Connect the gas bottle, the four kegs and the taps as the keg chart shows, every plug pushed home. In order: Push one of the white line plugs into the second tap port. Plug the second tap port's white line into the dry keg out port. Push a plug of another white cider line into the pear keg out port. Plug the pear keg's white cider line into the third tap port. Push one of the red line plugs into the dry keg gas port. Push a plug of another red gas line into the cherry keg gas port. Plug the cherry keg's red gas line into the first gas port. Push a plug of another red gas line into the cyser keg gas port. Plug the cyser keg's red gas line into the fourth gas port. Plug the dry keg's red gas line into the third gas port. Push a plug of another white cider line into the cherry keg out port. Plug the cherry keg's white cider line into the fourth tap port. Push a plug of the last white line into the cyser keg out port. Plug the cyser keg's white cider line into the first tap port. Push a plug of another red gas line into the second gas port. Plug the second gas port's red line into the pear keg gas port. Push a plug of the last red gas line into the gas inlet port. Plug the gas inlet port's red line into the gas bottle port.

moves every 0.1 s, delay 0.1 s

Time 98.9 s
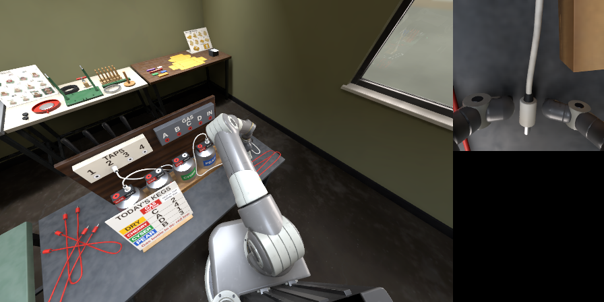C551 R531727423499600499448500586028t500473658i530625657m500524660r470625657e495598354

Rt500504500m500496500
Rt500503500m500496500
Rt500503501m500496501
Rm500496501
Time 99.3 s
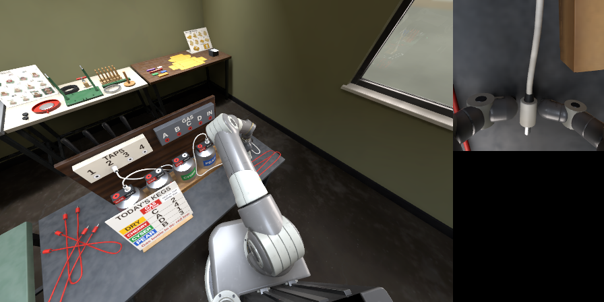C551 R531727422499600499448501586020t500477658i530625657m500520659r470625657e495598354

Rt500503500m500496500
Rt500499500m500499500
Rt500504497i500497503m500492496r500498502
Rt500510494i500493506m500484490r500494505
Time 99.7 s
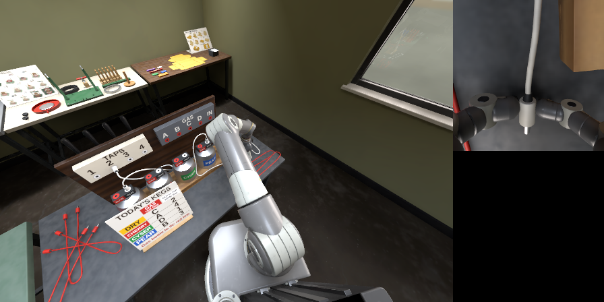C551 R531727423499600499448501586015t500479658i530625657m500517660r470625657e495598354

Rt500514492i500493506m500478487r500491508
Ri500492506m500480488r500492507
Rt500513493i500492506m500479488r500492506
Ri500492506r500491507
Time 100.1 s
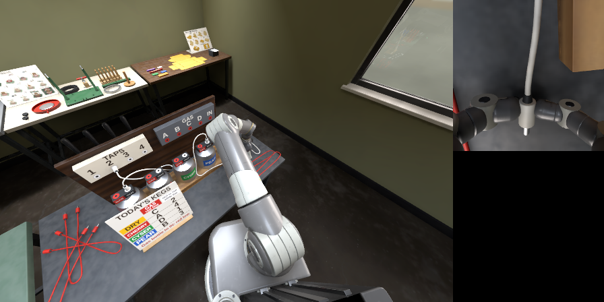C551 R531727423498600499448500586011t500480656i530618662m500515658r470620661e495598354

R501502499i500492506r500490508
Ri500492505
Ri500492505
hold
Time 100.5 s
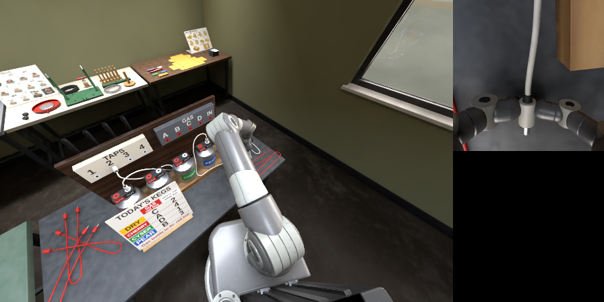C551 R531727423498600501448498586011t500481656i530614665m500515659r470616665e495597354

Ri500492505r500492506
R501500498
R501497498
R501492498i500492505
R501486498i500492505
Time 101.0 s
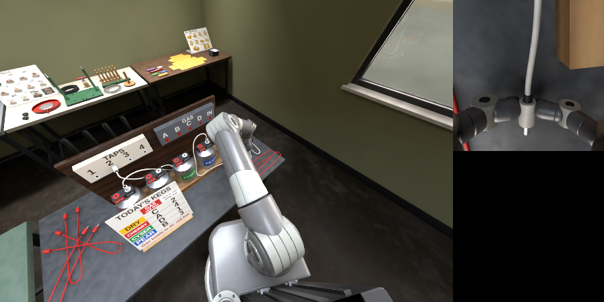C551 R531726423498600500448498586011t500481656i530609668m500515659r470612668e495597353

R500479499i500492505
R499476500i500491504
R499478501
R500483501500500500500i500495502
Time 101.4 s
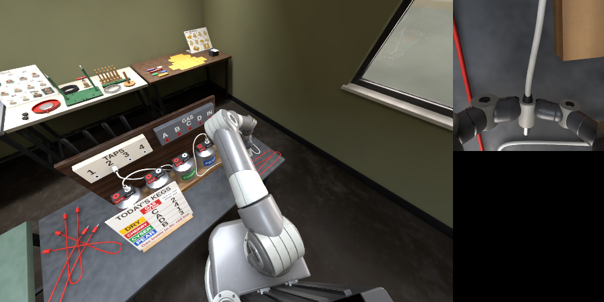C551 R531717422498600499448500586011t500481656i530600674m500515659r470607671e494592351

R500490500
hold
hold
hold
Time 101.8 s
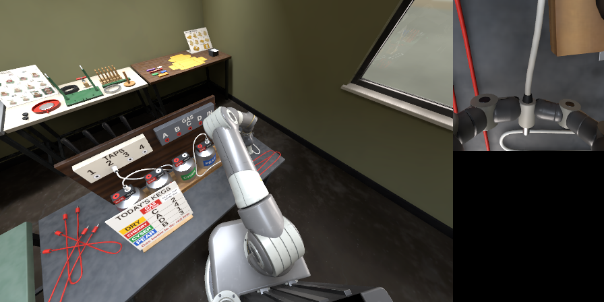C551 R531713423498600499448500586011t500481656i530595676m500515659r470607671e494589350

R501493499
R502485495
R503478484
R505475471499500499500
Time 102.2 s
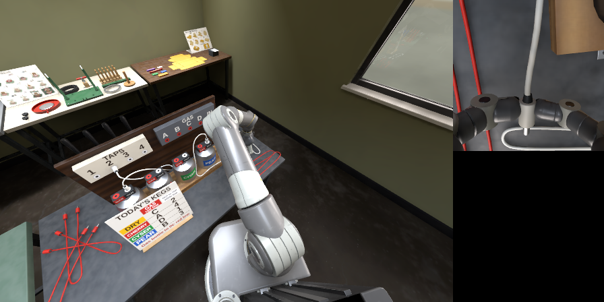C551 R531710421498600499448500586011t500481656i530595676m500515659r470607671e494586349

R503473462498500499500
R500473457497500498500
R497470458
R494467460
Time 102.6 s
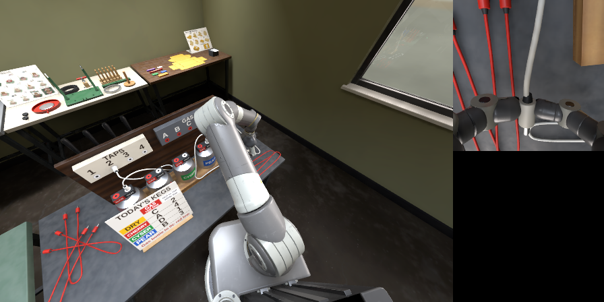C551 R532698406500600498449502586011t500481656i530595676m500515659r470607671e489572339

R494466461499500501500
R495466460500500501500e501461462
R498466460500500501500
R502466460500500501500
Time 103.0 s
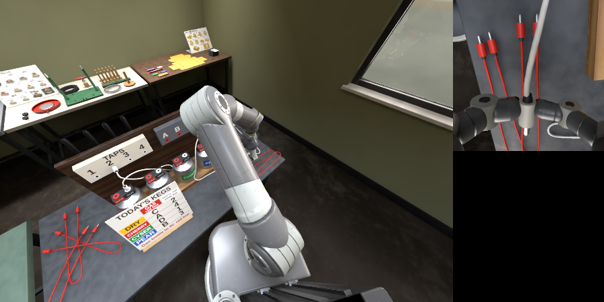C551 R530683389499600499449501586011t500481656i530595676m500515659r470607671e487556323

R505470463
R506474467
R504480474
R502486482
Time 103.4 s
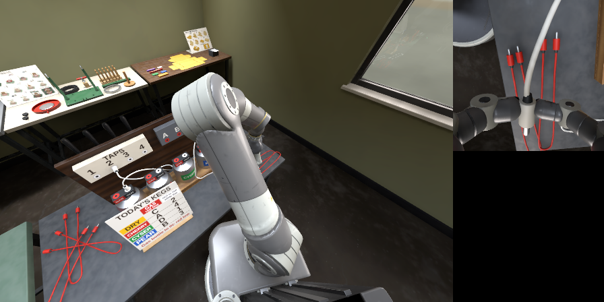C551 R531670372498600500449499586011t500481656i530595676m500515659r470607671e490542306

R501492492
R500498498499500500500
hold
hold
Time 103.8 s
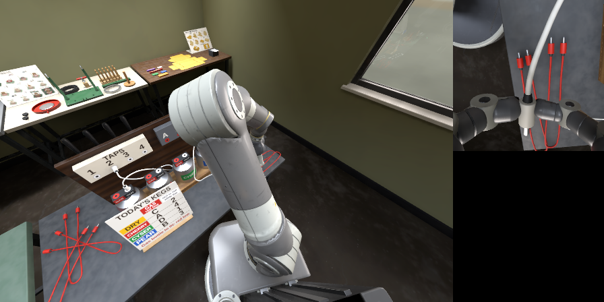C551 R532666367498600499449500586011t500481656i530595676m500515659r470607671e491538300

hold
hold
hold
B499500505
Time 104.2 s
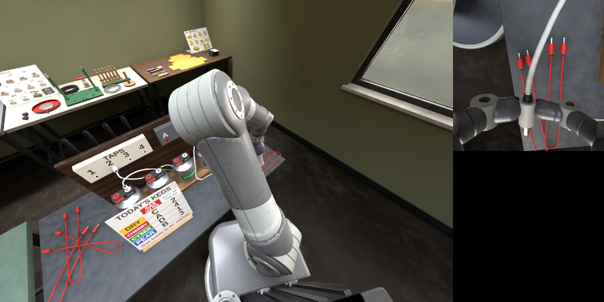C551 R532666368498600499449500586011t500481656i530595676m500515659r470607671e491539301

B497500516
B495500531
B493500545
R499499500 B491500557
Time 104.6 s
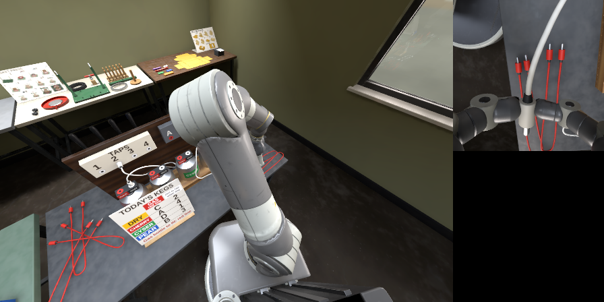C551 R532666368498600499449500586011t500481656i530595676m500515659r470607671e491539301

B489499565
R499500499 B488499570
B488499571
B488499570
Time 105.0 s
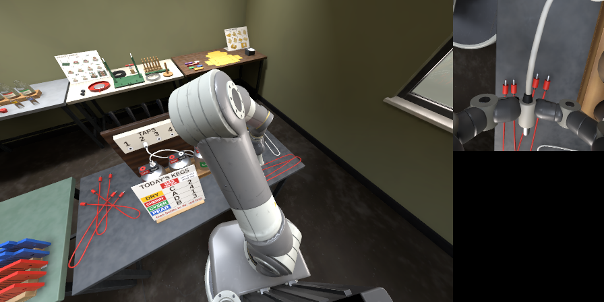C551 R531666368498600499449500586011t500481656i530595676m500515659r470607671e490539299

B489499566
B490499558
B492500548
B494500535
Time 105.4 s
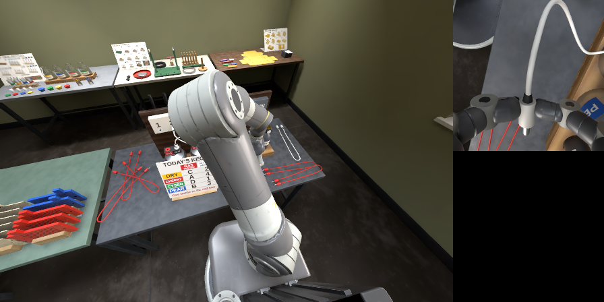C551 R531666368498600499449500586011t500481656i530595676m500515659r470607671e491539301

R501500501 B497500521
R502500501
hold
R501500500
